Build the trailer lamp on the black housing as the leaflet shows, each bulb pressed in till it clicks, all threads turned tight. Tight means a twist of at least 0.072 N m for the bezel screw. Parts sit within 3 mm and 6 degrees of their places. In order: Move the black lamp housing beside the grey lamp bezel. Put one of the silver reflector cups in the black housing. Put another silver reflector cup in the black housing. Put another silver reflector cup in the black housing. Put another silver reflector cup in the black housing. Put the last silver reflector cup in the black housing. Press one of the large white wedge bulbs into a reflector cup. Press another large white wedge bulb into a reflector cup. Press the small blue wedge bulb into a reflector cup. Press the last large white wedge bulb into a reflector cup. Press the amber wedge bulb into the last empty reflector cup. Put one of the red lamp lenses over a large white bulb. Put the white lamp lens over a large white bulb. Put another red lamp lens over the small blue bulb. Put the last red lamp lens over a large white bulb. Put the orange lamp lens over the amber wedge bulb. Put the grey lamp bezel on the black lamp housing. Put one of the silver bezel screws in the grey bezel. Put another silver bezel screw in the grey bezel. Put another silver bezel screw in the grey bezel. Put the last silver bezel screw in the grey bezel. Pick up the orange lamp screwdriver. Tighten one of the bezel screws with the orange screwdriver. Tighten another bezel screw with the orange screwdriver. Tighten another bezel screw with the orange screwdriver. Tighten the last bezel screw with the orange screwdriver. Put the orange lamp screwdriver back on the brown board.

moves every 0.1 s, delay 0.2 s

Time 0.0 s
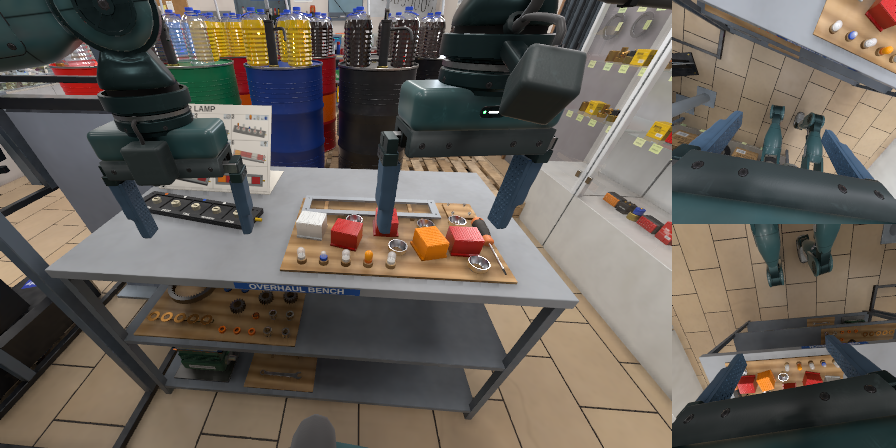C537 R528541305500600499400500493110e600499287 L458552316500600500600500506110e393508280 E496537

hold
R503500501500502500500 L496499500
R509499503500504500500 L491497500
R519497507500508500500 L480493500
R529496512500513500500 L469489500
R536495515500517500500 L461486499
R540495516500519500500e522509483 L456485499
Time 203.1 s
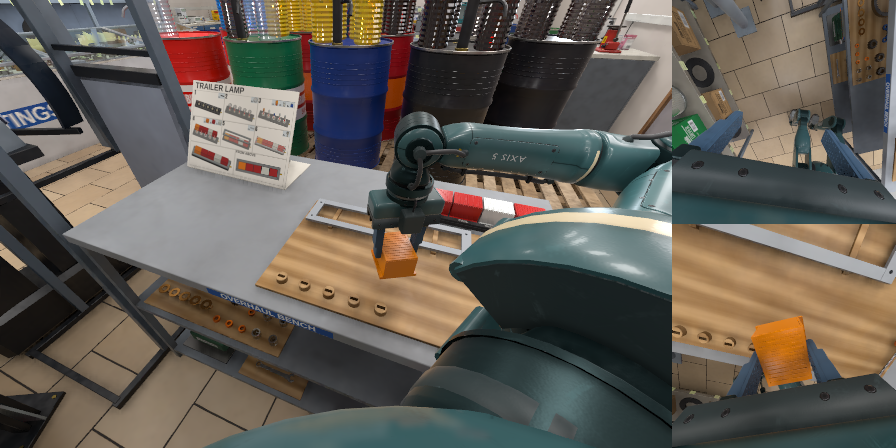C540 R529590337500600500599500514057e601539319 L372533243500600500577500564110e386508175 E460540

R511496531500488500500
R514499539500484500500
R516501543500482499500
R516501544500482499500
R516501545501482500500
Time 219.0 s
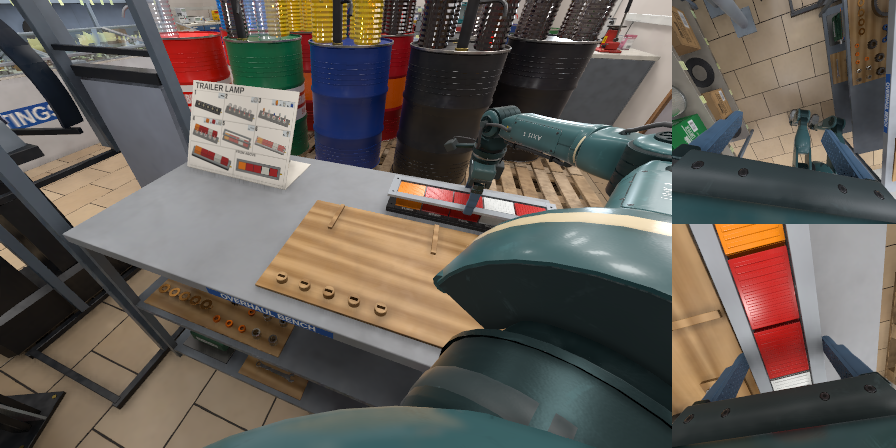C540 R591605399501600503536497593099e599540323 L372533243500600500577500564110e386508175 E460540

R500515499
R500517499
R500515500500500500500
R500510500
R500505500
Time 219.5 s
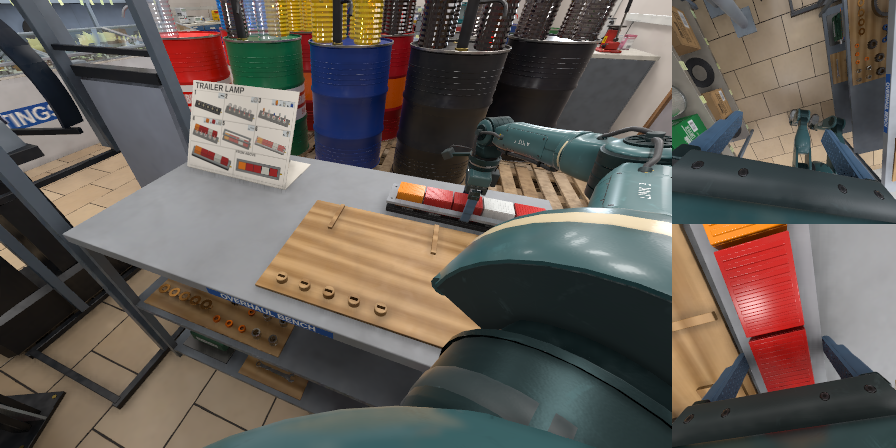C540 R591613399500600501536499593099e596542325 L372533243500600500577500564110e386508175 E460540

hold
hold
hold
R500501500500500500511
hold
hold
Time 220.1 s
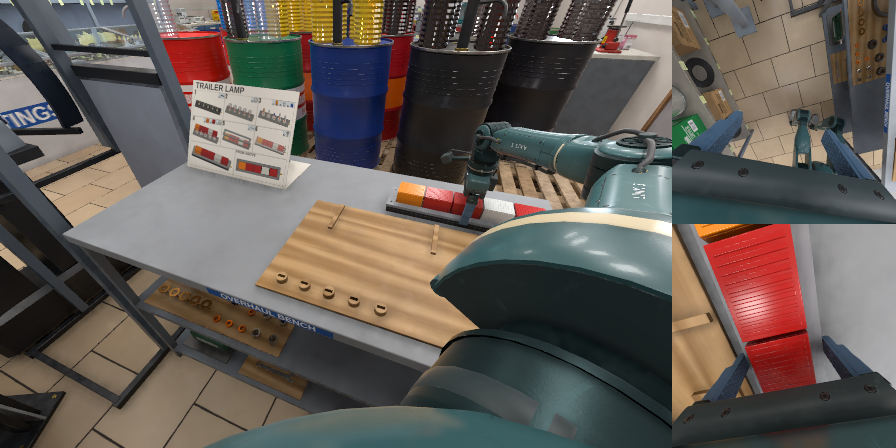C540 R591614399500600501536500593099e596542325 L372533243500600500577500564110e386508175 E460540

hold
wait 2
R500492500
R500484500
R500474497
R501468491
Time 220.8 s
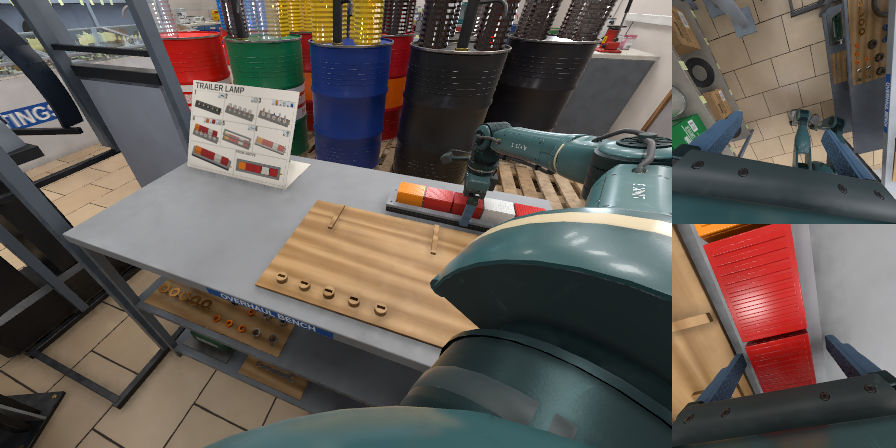C540 R590612399500600501536499593110e597542325 L372533243500600500577500564110e386508175 E460540

R504472479
R506481466500500500460
R508491456499499500460e526483462
R508498451499499500460e524484459
R507507455499500501460e519487462
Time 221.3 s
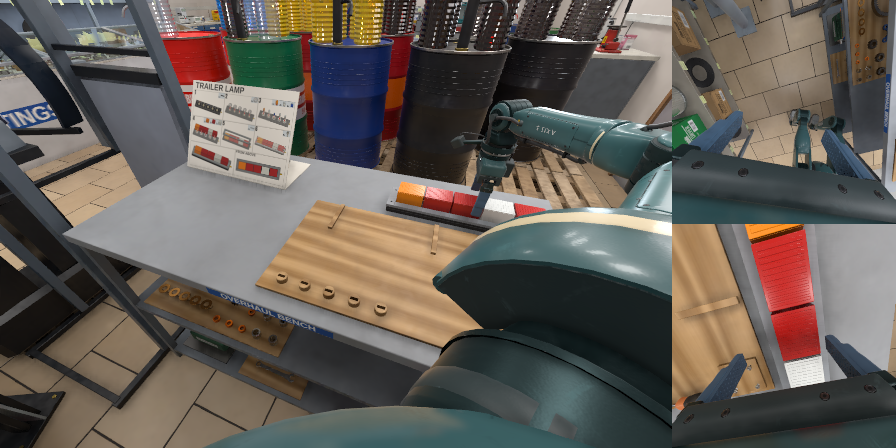C540 R593599385501600501536499593097e607534312 L372533243500600500577500564110e386508175 E460540

R506515463499500501460
R504523478499499500460
R502527490500500500460
R500521497500500500460
R500511499
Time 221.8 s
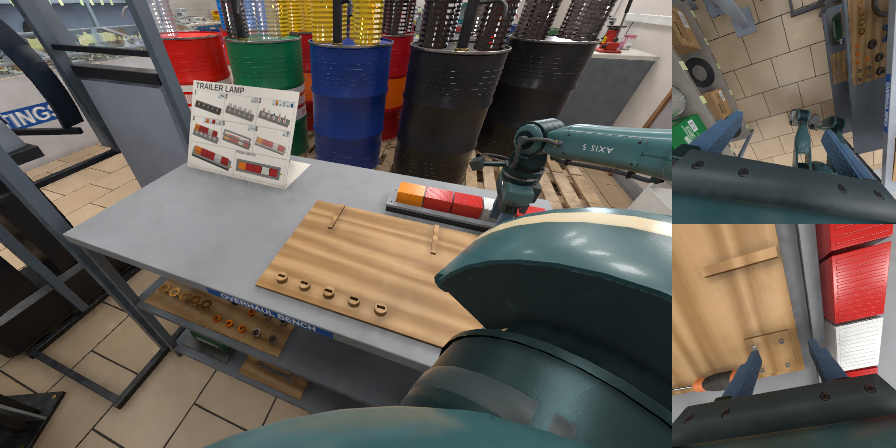C540 R595608369500600500535500594052e612530300 L372533243500600500577500564110e386508175 E460540

R500504500
hold
hold
hold
hold
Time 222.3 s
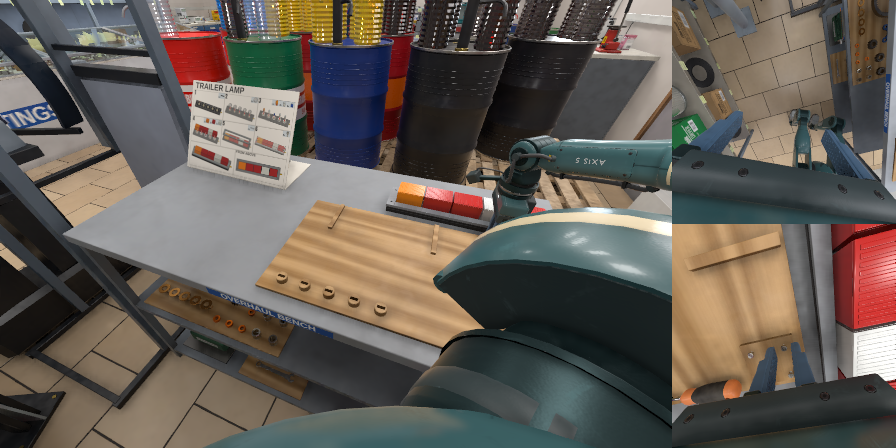C540 R595611369500600500535500594021e612530300 L372533243500600500577500564110e386508175 E460540

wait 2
R500501500
R500502500
R500504500
R499506500
R499506500
R500505500
R500503500
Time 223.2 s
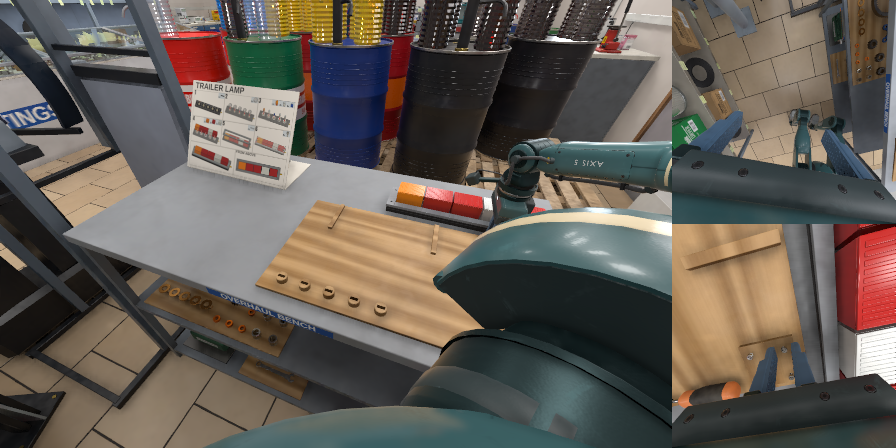C540 R595613369500600500535500594021e612530301 L372533243500600500577500564110e386508175 E460540

hold
hold
R500500500500500500479
hold
hold
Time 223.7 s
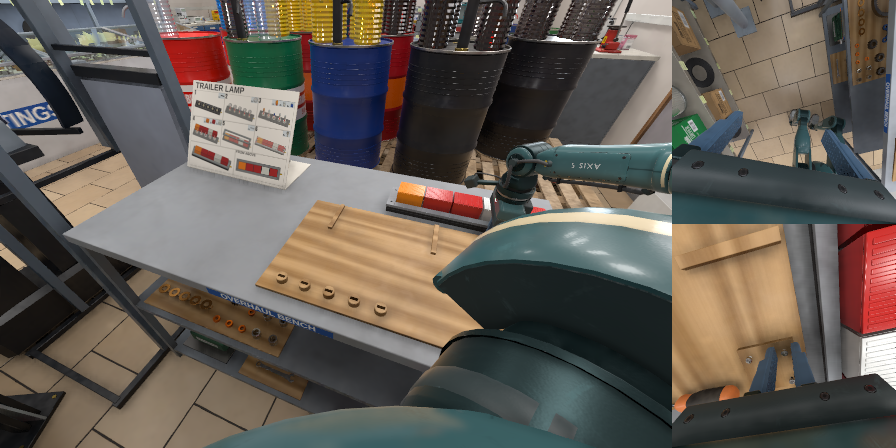C540 R595614369500600500535500594015e612530301 L372533243500600500577500564110e386508175 E460540

hold
hold
hold
R500496500
R500489500
R500477500
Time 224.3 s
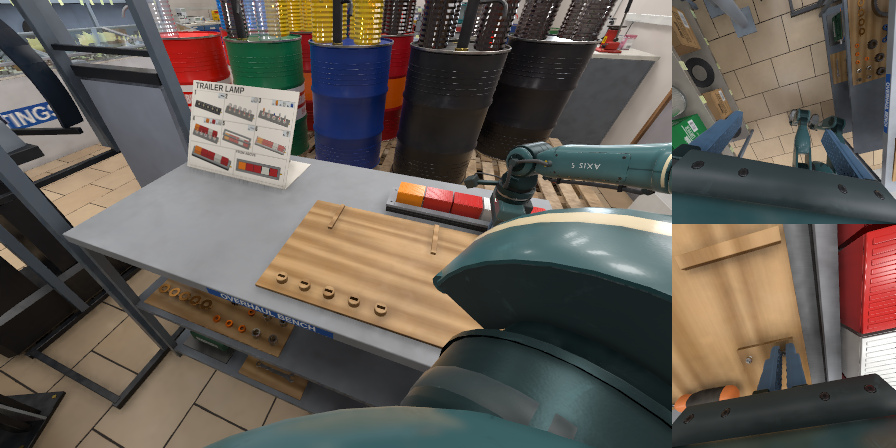C540 R595613369500600500535500594008e612530301 L372533243500600500577500564110e386508175 E460540

R498466502
R490465507500499501500e500500500
R479471514500498501500e496507512
R468483524499497500500
R459493530499496500500
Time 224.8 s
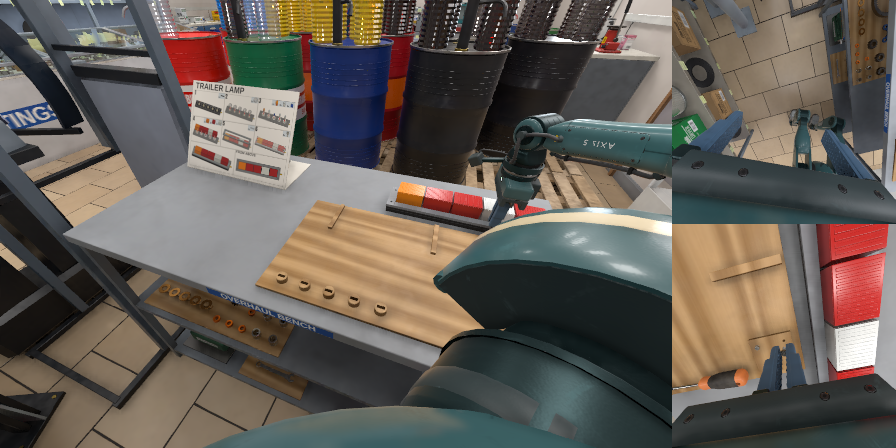C540 R589597373500600500533500594008e612530301 L372533243500600500577500564110e386508175 E460540

R454500533500495500500
R454500534501495500500
R454500533501495500500
R454500533500495500500
R454500533500495500500
